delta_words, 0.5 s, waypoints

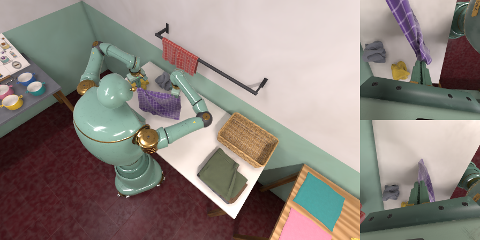R 36 948 756, 3 99 11, -27 11 -96, 2. L -231 942 832, 1 100 5, -78 4 -62, 2. Base. Camera 1288, 5 86 51, 100 -6 0

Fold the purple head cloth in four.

R left 10 up 23 near 30 cw 19 open 1 L right 26 up 18 away 21 tipaway 1 cw 5 tipright 2 close 2 B500500500
